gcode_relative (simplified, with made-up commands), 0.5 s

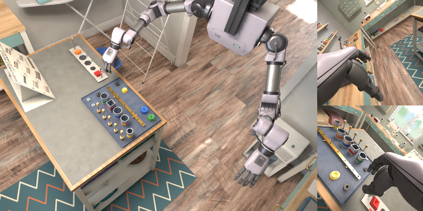R 464 -529 163, 2 -1 -100, 99 13 2, 42, tips 15 19 124, 23 75 125, 5 75 125, -11 40 66, -27 37 60. L 592 425 292, 0 0 -100, -100 0 0, 96, tips 15 12 123, 26 -105 124, 5 -106 125, -16 -106 122, -40 -102 103. Base. Camera 1174 277 1292, -49 -29 -82, -61 78 9

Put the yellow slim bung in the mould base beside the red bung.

T1 G91 G1 X-6.7 Y89.0 Z-32.9 A0.7 B0.9 C11.2 S41.9
